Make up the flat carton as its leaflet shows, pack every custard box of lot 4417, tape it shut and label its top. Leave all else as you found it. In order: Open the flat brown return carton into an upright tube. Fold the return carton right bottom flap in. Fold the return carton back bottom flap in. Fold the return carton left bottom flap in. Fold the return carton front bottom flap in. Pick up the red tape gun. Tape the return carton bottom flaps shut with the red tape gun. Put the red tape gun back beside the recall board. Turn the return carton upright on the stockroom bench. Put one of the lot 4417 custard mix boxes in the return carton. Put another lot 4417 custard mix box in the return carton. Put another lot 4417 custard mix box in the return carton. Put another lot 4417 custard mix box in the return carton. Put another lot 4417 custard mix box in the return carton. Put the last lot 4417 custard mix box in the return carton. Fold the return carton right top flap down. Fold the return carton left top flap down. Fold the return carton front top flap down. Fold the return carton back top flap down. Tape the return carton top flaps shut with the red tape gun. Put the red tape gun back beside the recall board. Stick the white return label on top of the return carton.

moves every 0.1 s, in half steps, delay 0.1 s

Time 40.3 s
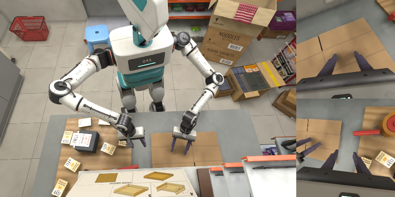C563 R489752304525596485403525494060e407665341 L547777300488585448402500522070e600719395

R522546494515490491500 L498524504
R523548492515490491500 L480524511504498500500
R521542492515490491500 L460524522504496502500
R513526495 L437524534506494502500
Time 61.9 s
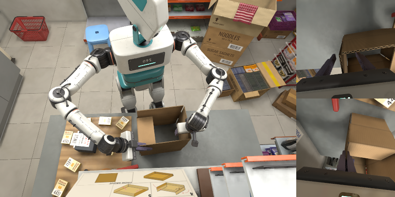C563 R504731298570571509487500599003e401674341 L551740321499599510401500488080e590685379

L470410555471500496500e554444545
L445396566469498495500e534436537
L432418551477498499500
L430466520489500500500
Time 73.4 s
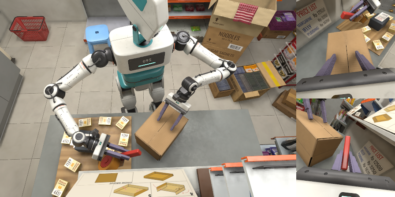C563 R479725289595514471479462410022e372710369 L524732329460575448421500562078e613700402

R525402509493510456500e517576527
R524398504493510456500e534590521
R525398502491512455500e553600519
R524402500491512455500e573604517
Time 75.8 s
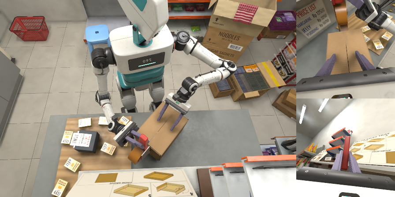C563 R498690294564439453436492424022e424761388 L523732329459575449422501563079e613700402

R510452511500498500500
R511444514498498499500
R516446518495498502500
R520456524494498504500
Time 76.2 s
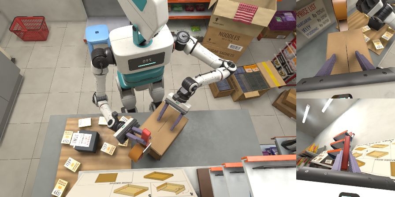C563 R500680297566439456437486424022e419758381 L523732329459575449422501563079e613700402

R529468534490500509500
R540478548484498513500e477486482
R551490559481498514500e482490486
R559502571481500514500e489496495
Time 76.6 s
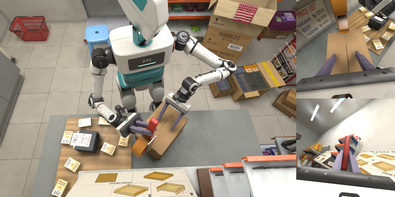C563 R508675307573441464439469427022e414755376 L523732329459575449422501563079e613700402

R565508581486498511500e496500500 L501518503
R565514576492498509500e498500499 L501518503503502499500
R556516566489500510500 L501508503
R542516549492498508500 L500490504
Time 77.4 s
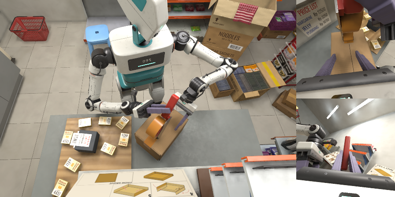C563 R528678331581446475445448434022e412751371 L535727328451575456423487563079e617699410

R532518536494500508500 L595520487521498542500
R535520539492498509500 L575532493522498540500
R538522543489498510500 L550540500519498532500
R542526549489500510500 L525546502514498523500
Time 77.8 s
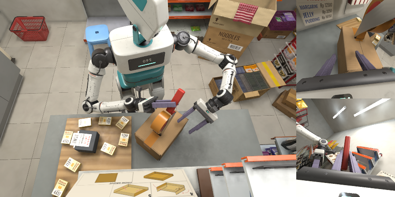C563 R536681340585451480450438440022e410745364 L552733326431564466431456557079e620706419

R549532558486500513500e515472461 L509542504509498515500
R562540573481500518500e529466454 L501524503
R571548583478500521500e546464450 L501518503503500499500
R574554586478498521500e560466452
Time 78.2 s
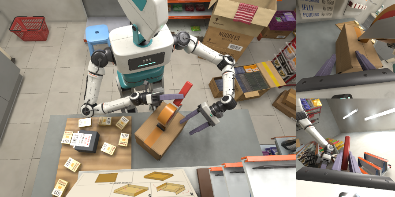C563 R548689356591460487459422452022e416736352 L553737326426559468435447555080e619709420

R569552582479498519500e569472462
R561542575485498515500e574478475
R555530565492500509500e576478481
R551522559495500507500e579476484
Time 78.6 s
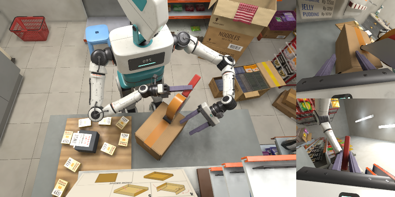C563 R562698373596472492471411466022e432728344 L553737326425558468435447554080e619709420

R546514555498498504500e577482494
R542506549e569496506
R534500541503500497500e561498509
R526498531e549496508
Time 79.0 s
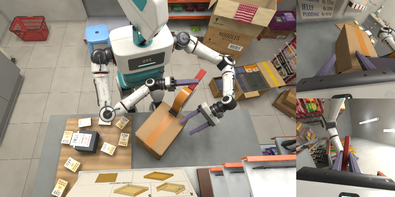C563 R571700384596475493474409468022e447723342 L553737326425558468435447554080e619709420

R518496523e535498509
R517492521e530502511
R517496521e528508512
R516504518e523508512
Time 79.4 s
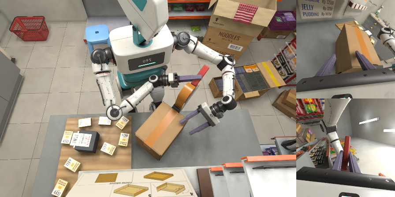C563 R576700389596473492472410466022e455724344 L553737326425558468435447554080e619709420

R513512514495500502500
R507522505
R497526497
R487520484497500503500
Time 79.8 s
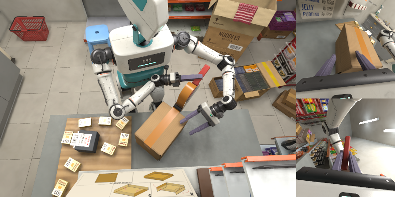C563 R577704391596473493472410467022e455726346 L553737326425558468435447554080e619709420

R485514480496500505500
R491524481
R494534484497502503500
R493532482498502499500
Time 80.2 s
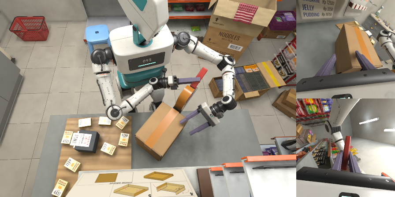C563 R575709389596473494473410465022e451729346 L553737326425558467435447554080e619709420

R493520475504502500500 L500516504502502494500
R495500461516504503500 L499518506507502499500
R499480447524504504500 L498520506509502504500
R500470439529504504500 L498522506510504507500
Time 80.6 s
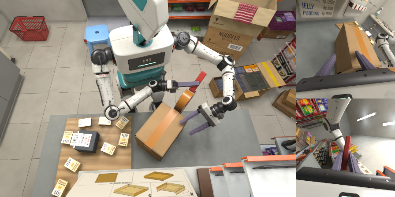C563 R574709380595473487470419449023e447732348 L553738326422556470438441552080e619710420

R501466437530506502500 L498522506512504507500
R499464436530506500500 L497522507512502507500
R499468436530508500500 L497520507510502507500e498502495
R500472439528508501500 L498520506509502504500
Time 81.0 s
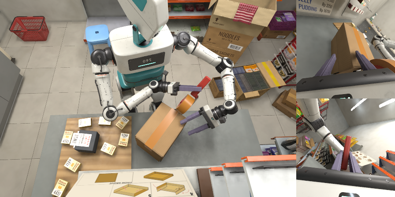C563 R574702369594475478467434432023e446730346 L552739327417550474444432547080e618712418

R498478445524508500500 L499518506506502501500
R491484450518510495500
R486492461509508493500 L500516504
R490500474
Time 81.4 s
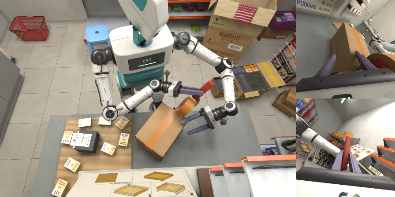C563 R573697362592474469460449424023e447732347 L552739327416548475446429545080e617712418

R499506497492502503500 L507504503
R515512535480500506500 L526472496500504491500
R525508568470496509500e534496506 L544438489497504488500
R522490579468492508500e539486501 L550420485493504482500
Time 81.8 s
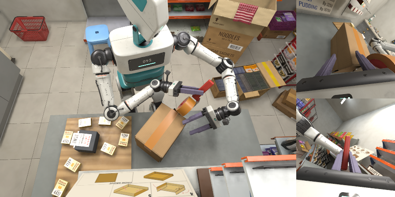C563 R576699368593474473462440430022e450732348 L557733325418551476444432547079e618709416

R514480569469494506500e534470491 L555426484491504476500
R508474556467494505500e529458484 L557430483489504476500
R503472547466494507500e522450479 L559430484489504476500
R498472540466494507500e513446475 L557430483490504478500
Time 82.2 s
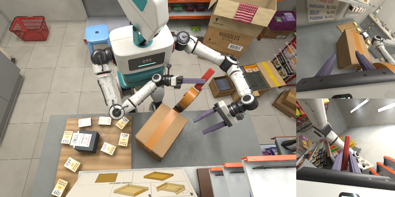C563 R578694381595473483468423445022e457725346 L570717322427563474434447553079e618698411

R485474524466494507500e497432466 L548440486491504481500
R465474491467496510500e465404450 L525468493
R457478475472498510500e450394450
R475488483482500505500e470436474
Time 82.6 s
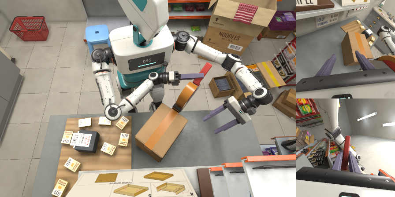C563 R571688382597476492474411462022e451707337 L577708320432568473431454557079e617692407

Re492478492
hold
hold
R462508462507502509500e448466484 L494510504496502500481
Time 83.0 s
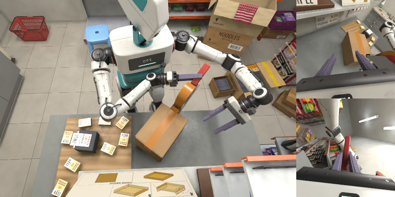C563 R571688381597476492475410464022e450705336 L577709320432568472431454557079e617692408

R425514426514504519500e392428473 L491522511488506502500
R411514414516506522500e371412481 L488524512488506503500
R412516416516506524500 L490524513488506503500
R414520417516506524500e368376519 L492524514487506505500
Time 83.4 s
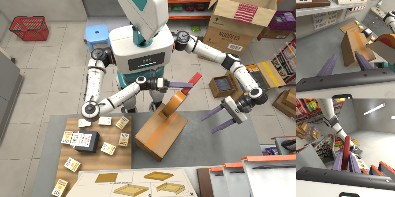C563 R553692364599492486486413453022e424690333 L575714322430564469435458563060e619696413

R412522416516506522500e376362540 L490526513487506505500
R410524415517508525500e381386559 L490524513488506503500
R409526417517508525500e389412570 L489522515488504503500
R408530421516508524500e402434575 L487524514488504503500
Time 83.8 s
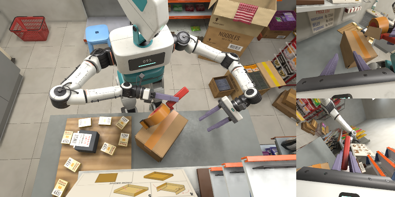C563 R533697347598511482498419441022e397667344 L572719325426559466438463570060e621701420

R410534422516508524500e415452575 L490526513488506503500
R410536422517508525500e430468570 L490524513488506503500
R407538423517506525500e438488563 L490524513488506503500
R406540425516506522500e445512552 L492524514488506503500
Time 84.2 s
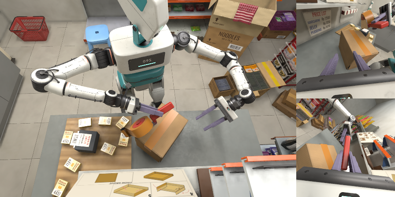C563 R513705330593530480508429430022e380662360 L570725328424553464442468575060e622705426

R409542428516506522500e453536538 L490524513488506503500
R399558417518510529500e459554530 L490524513488506503500
R401556418517510527500e470556520 L489524515488506503500
R411556424516508524500e487544505 L489526515488506503500
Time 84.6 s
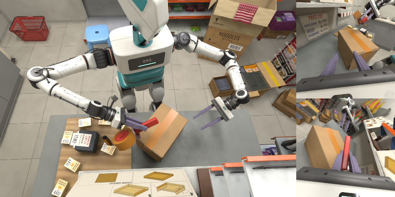C563 R493716315586547481514442420022e371673366 L568730331421548463447475581060e623708431

R416558427516506524500e498532495 L492524514487506505500
R421564426516506524500e510520482 L492524514488506503500
R427570427516506522500e521504472 L489524515488504503500
R438578427515506522500e529498464 L490524513488504503500
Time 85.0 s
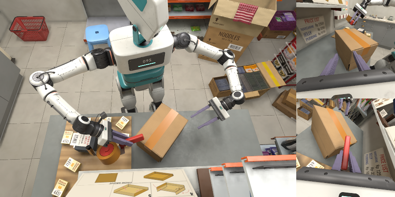C563 R475730299577562486519457412022e372678364 L566735334418542461451481585060e622711436

R450584428513506521500e537508455 L489524515488506503500
R467590431511506520500 L489524515488506503500
R482596436508504517500 L491526516488506503500
R502600440505504513500 L492524514488506503500
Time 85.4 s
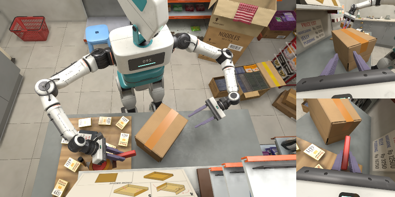C563 R467750285568572491521469407022e382682352 L563741338415536461455488588060e622714439

R517600446506504511500 L490524513488506503500
R515586461519502512500 L490524513489506504500
R509568475531502514500e595554447 L492522514489506504500
R507548488526502511500e577552464 L491522516488506503500
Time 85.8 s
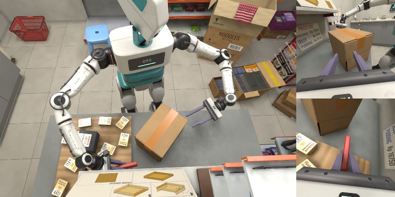C563 R469771276562578505522489403022e400693340 L561746341412529462460496591060e620718441

R503538497513502506500e546540480 L491522516488504503500
R499520497503502503500e519522491 L493516510492502503500
Re503508497
R500500500
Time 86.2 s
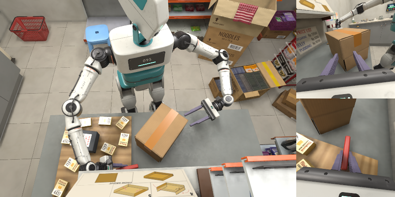C563 R469775275560579507521493403022e406698338 L560749342411526462461500592060e619720442

L499500502
R502502501502500496538
hold
hold
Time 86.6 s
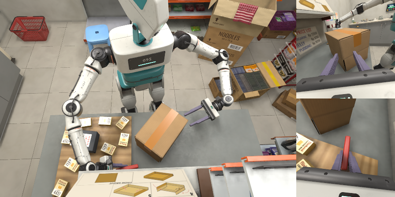C563 R469775275560579508521494402022e407698338 L560749343411526462461500592060e619720442

hold
R500502500
hold
R498498499498500499500
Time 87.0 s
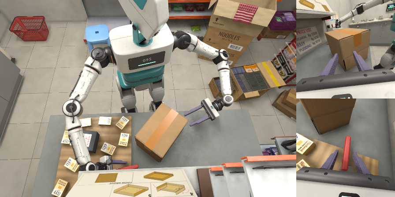C563 R470775275561579508521493402060e406699338 L560749343411526462461500592060e619720442

R499472502488500497500
R498440504472500494500
R502428516472498488500
R513442540497492477500
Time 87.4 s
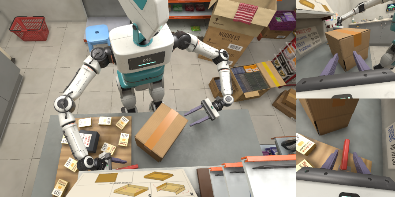C563 R470763278567575496521477405060e393694344 L560749343411526462461500592060e619720442

R523462562520486469500e480512515
R525470572529482464500e494526508
R525468574529482463500e499542508
R524470576530482465500e502552512
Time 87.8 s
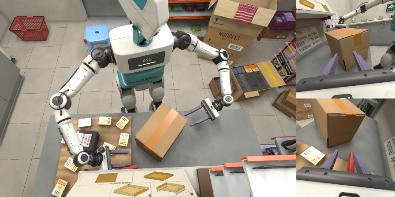C563 R475757292581556516527488405060e390699347 L560749343411526462461500592060e619720442

R522470575530482465500e506556511
R522468575529482464500e508556512
R518472564525484467500e510550511
R509484534514492482500
